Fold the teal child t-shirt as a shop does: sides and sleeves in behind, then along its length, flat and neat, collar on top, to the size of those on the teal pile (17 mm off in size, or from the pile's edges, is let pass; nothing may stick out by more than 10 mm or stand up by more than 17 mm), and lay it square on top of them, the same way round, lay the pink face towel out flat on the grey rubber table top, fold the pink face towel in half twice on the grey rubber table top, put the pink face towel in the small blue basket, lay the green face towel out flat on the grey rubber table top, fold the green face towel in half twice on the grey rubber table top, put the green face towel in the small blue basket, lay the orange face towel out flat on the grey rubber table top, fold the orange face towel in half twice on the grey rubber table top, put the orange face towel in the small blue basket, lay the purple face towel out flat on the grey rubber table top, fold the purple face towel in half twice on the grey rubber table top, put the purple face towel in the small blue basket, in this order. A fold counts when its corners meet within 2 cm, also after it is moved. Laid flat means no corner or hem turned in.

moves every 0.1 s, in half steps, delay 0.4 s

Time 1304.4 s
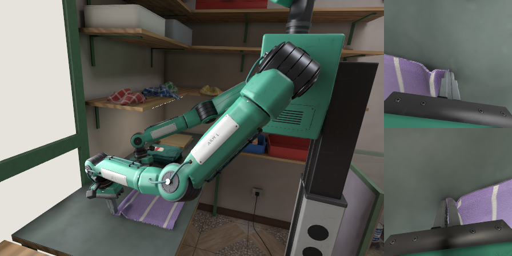C517 R452647492516597484593480470004e528557517 L433645435520598505406518529000e501579383

L509494498501500502522
L506488498503500510500
L504482499505498516530
L506482498505498516500
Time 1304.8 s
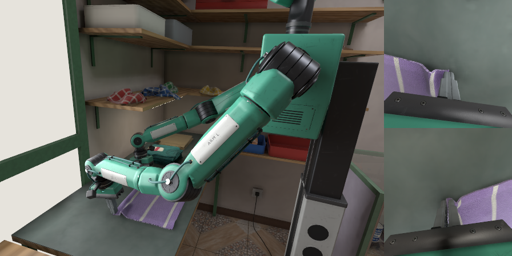C517 R452647492516597484593480470004e527556517 L433645435520598505406518529000e501579383

L506488498504498512500
L504494499502500506500
hold
hold
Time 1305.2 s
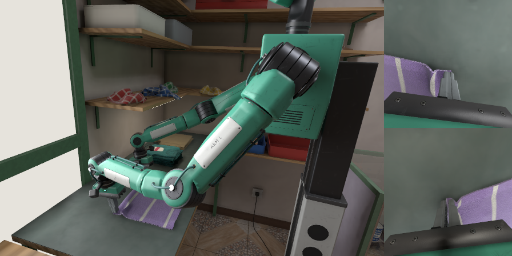C517 R451647493517597484593479470004e527556516 L434643434514599507405511529006e505582379

hold
L501498502
hold
hold
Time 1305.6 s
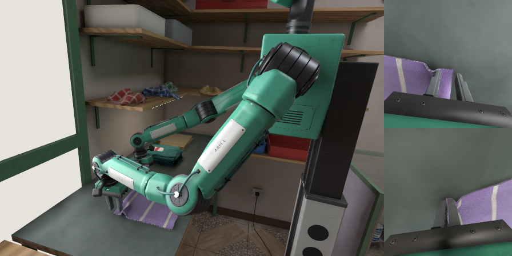C517 R451647493517597484593479470004e527556516 L435642434508599509404505528030e507583375

L498514504500500503495
L495526506499500506500
L499518506
L501504502
L501500502
hold
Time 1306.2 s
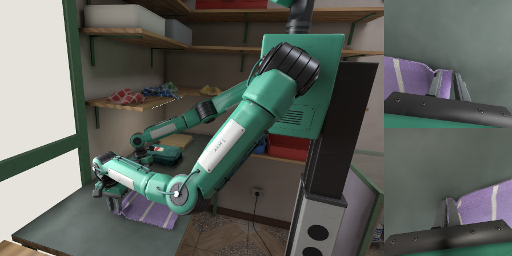C517 R451647493517597484593479470004e527556516 L434644434507599509404504528025e507583376

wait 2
L501502502
L501504502
L501504502
L501506502
hold
L502506503501500502500
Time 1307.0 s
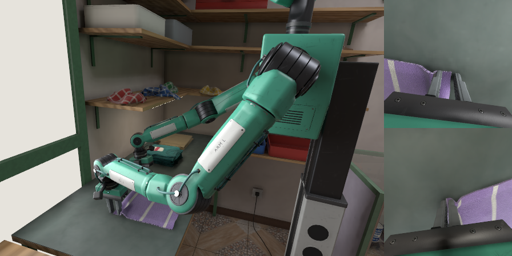C517 R452647493516597484593479470004e527556516 L434646435506599509404503528025e508584377

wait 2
L504506502500500500495
L506506501
L506506501500500500493
L507506499502500499500
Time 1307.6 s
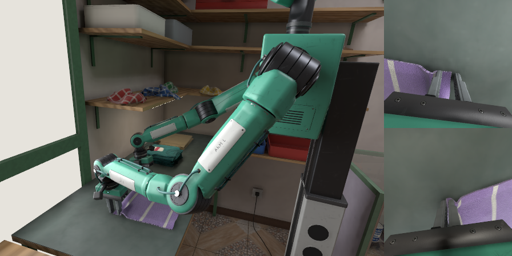C517 R452647492516597484593480470004e527556516 L434646435506599509404503528025e508584377

L506506501502500499494
L507506499500500497500
L510506500499500496496
L512506499498500494500
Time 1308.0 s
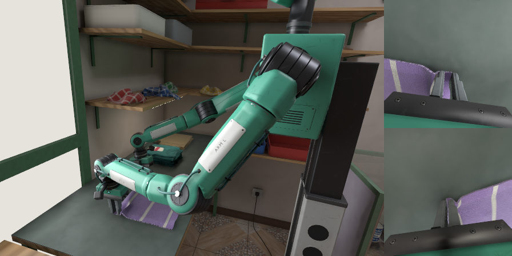C517 R452647492516597484593480470004e527556516 L435646434506599508404504529016e508584377

L510508500498500494497
hold
hold
L508506501500500497500
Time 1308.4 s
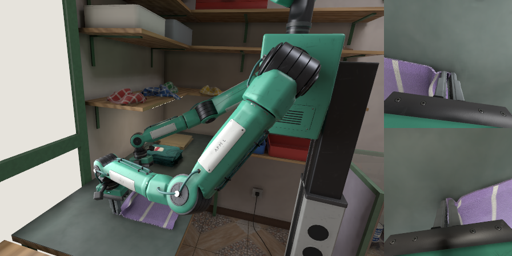C517 R451647492516597484593479470004e527556516 L435645434509599508404506528007e508584377

L508506501500500497497
L507506502499502498504
L507508502499502498504
L507508502
hold
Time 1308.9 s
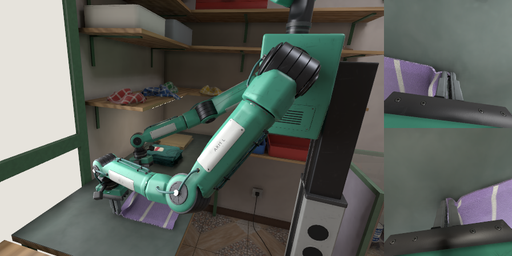C517 R451647492517597484593479470004e527556516 L436645434511599508404508528005e507583377

hold
hold
R504502499500500503500 L507504502500500497500
R504498499499500506500 L507500502499500496500
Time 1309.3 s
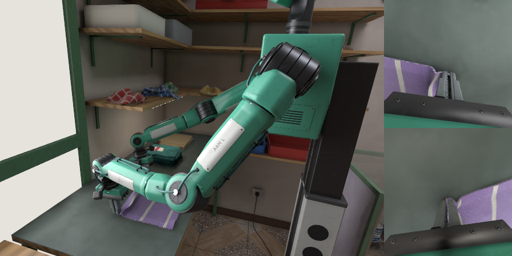C517 R451647492516597484593479470004e527556516 L436645434511599507405509529004e507583377

R507490499501498507500 L507492502498502494500
R507480499501496507500 L507484502498502494500
R509470498503498513500 L506474501501500502500
R512464499505500516500 L503468500505498509500
R512470499504498515500 L504470499503498510504
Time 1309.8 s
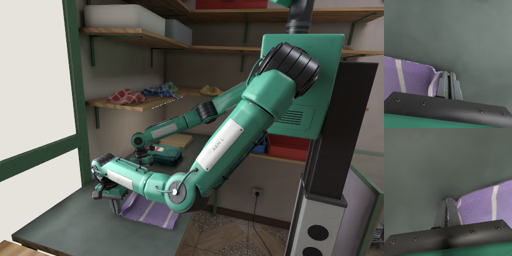C517 R452646492514598484594482470004e528557519 L436645434513599507405511529004e506583378

R507476499503498510500 L504476499502500509500
R504488499502500506500 L502488499
L500496500
L501498502
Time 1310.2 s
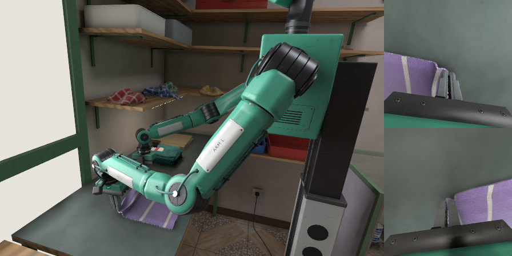C517 R453640492505599487595492471004e534560531 L437640434511599508405508529003e507583376

hold
hold
hold
hold
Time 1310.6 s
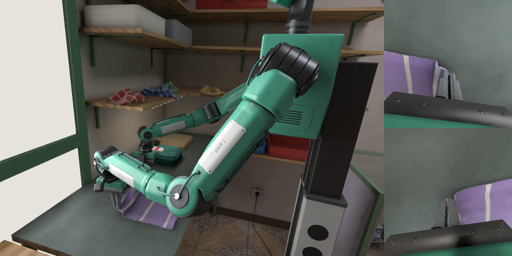C517 R453638492501599489596496472004e536561535 L436637434508599509404505529003e508583374

R506482501501500507500 L504482499502498506500
R510464500504500515500 L509464498504496515500
R519450498506500521500 L519450495506496524500
R528444493508500527500 L529444492507496528500
R538448491509502528500 L539448488508496529500
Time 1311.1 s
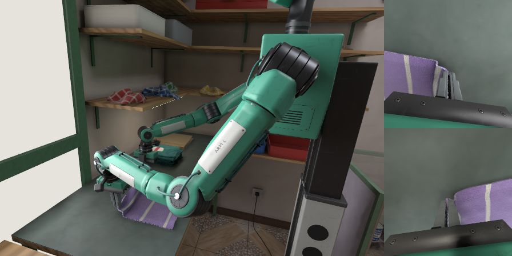C517 R454638492501599489596496472004e536561535 L437637434508599509404505529003e508583374

R547458489508502529500 L547456486509496528500
R551466488508502529500e540506545 L553464484509496528500
R556472487508502527500 L558472483508496527500
R557480486507502525500 L561482480507496528500e577510453
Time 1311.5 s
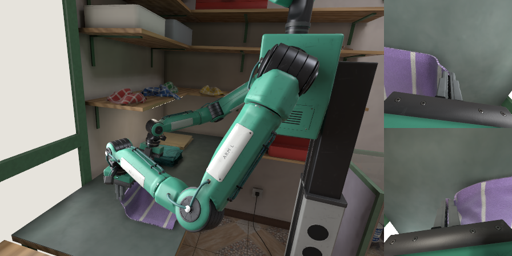C517 R458627491483598494595514472004e542561546 L441626433489599513404486526003e515586365

R560488486507502525500 L562488482505496526500
R562494485507502525500 L564492481507496525500
R562496485508500524500 L565496480507496525500
R560502486508500524500 L565502480507496525500
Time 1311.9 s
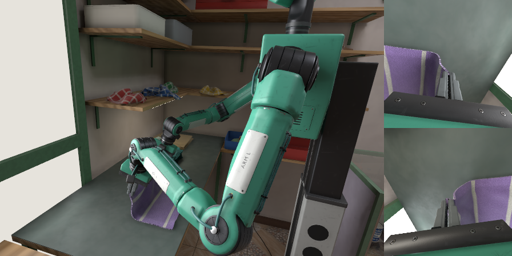C517 R468621488465594499590533471004e552563556 L451620430471594519408468522003e529589352

R560508486507502525500 L564506481507496525500
R560514486507502525500 L561512480505496526500
R560518486508502527500 L561518480504496525500
R557526489508502527500 L559524482505496526500
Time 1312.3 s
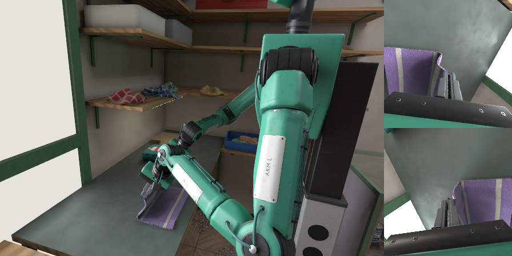C517 R482619484446584505580553473004e562568560 L467618425451584523417447516003e548589341

R554532488508502524500 L558530483507496525500
R551538488505502516500e537524489 L556538484504496518500
R547542489503500510500 L551542483500496510500
R534538494 L537538486
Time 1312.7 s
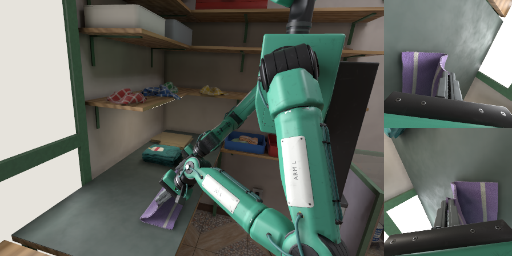C517 R495622481431572509568569475004e573575560 L480622421436572525428432511003e569586333

R523530497 L524530492
R510516500 L512516496
hold
L500500497
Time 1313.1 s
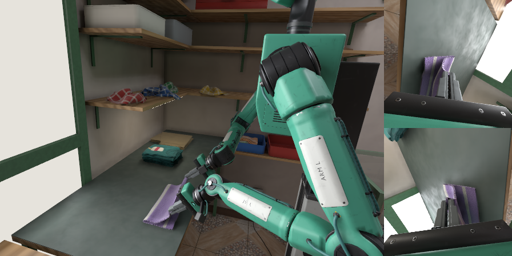C517 R506631478424563511560576477004e582580557 L492630418427564525436424508003e589582333

hold
R500500503 L500500497
R498504504501500502500 L499504498500498500500e509504511
R497508502502500503500 L496510498500498503500e512506516
R495514504504502505500 L495514496501498507500
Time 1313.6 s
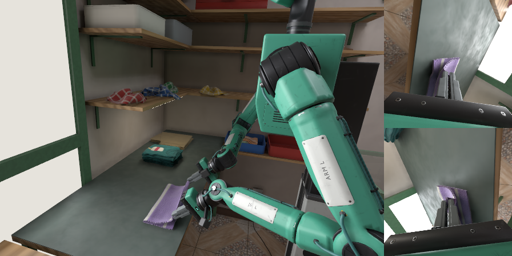C517 R508634478424563511560576477004e584582556 L494633417427564525436424508003e594581333

R496518505503502508500 L495518496502496509500
R498520504503500508500 L496520498501496507500
R498520504503500508500 L497520500501496507500
R501520504502502509500 L499520498502498509500
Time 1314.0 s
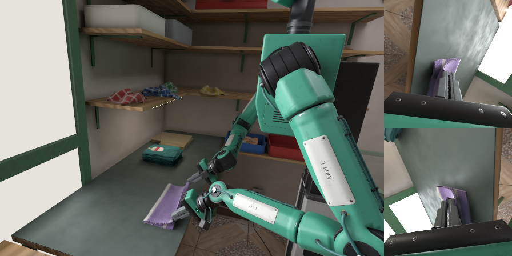C517 R508635478423562512559578477004e585582556 L493634417426562525437423507003e595581335

R502520503502502509500 L502518496502498509500
R502514503503502508500 L502514496501498507500
R502510503504502505500 L502510496501498504500
L500506497500498503500
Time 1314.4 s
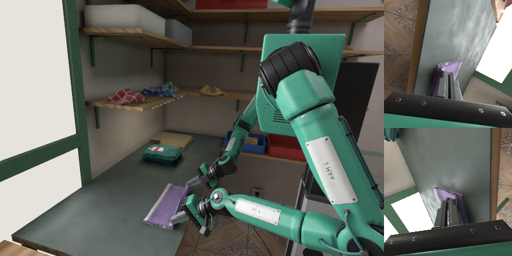C517 R507639478419558512555581479004e586584554 L493638417423558525441419505003e600583340

hold
hold
hold
R495488504499502493500 L492486496498498494500
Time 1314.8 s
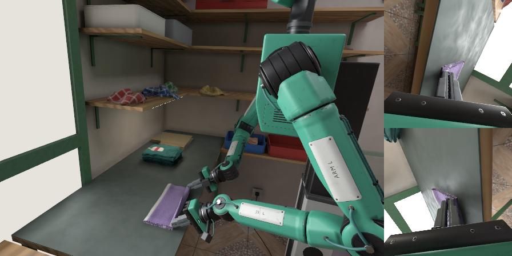C517 R508642477416553514550584479004e588585552 L493642417419553526446416504003e605583345

R492474506496502485500e479484516 L488470497497500487500
R483462508496500478500 L480462498494500479500
R475456510496498475500 L473456501493502475500
R467456513496498475500 L465456504492502473500
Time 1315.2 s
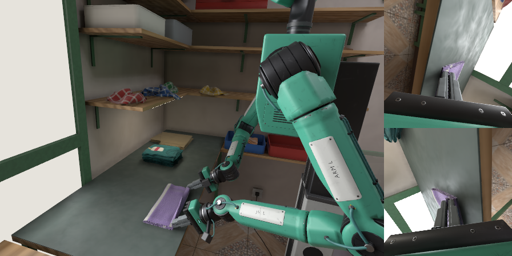C517 R508642477417554514550584479004e588585552 L493642417419554525445416504003e606583346

R461458515496500475500 L461458508493502475500
R458460518496500475500 L457460510494502476500
R455460517494498476500 L455462510494502476500
R452458517493498475500 L452460510493502475500
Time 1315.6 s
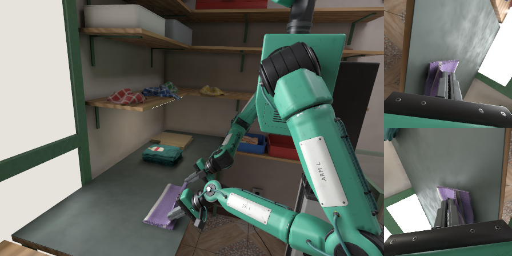C517 R504634478426566510563574477004e583581556 L489633418429566524433426508003e591583335

R454458516495498474500 L455458510492502473500
R457456516495498474500e442458507 L455458510492502473500
R457456516493498472500 L456458509492502473500
R455464514493498472500 L458464508491502472500
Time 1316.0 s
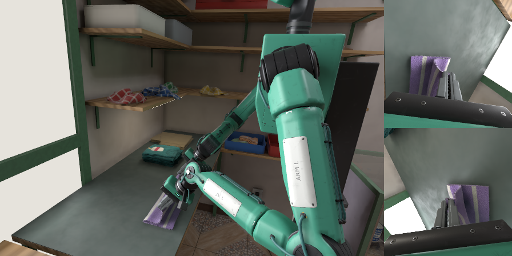C517 R496627481437577507574563476004e574575559 L481626420440577523423437511002e571586333

R458476515495498471500 L458476508491504472500
R460484514494498469500 L458486508492504471500
R460488511492498471500 L461490508491504469500
R469492512493498475500 L469492506493502475500
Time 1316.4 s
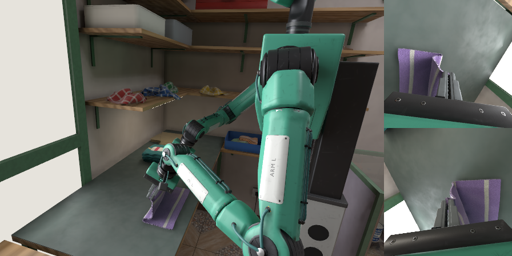C517 R486619483453588502585546475004e563567561 L471618422457588520413454515002e551588338

R479494509496498482500 L480494503495502484500
R491494505498498491500 L493494501495502491500
L499494498
hold
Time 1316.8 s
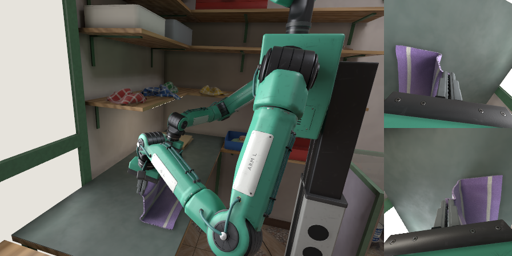C517 R476616486475597496594524475004e553562558 L461615425479597515405477520002e533588347

hold
hold
hold
hold
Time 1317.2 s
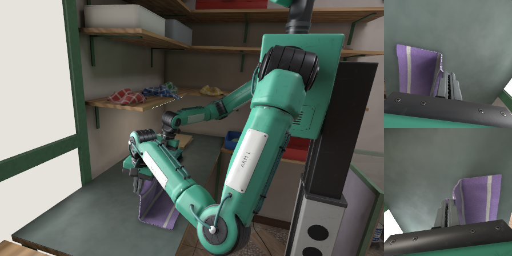C517 R474616486480598495595518475004e550560557 L459615425485598514404482521002e528588351

hold
hold
hold
hold
R498496504502502506500 L499496498501500507500
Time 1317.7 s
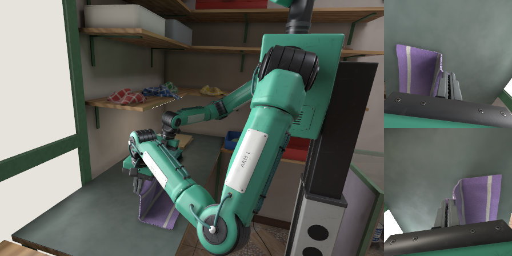C517 R474616486480598495595518475004e550560557 L459615425485598514404482521002e528588351

R498496504504502515500 L499496498504498515500
R497496502506502524500 L499496498506498524500e530506487
R495498504508504529500 L497498500505498529500
R496502505509504531500 L497500500505498532500
R496502505507504532500 L497502500506498534500
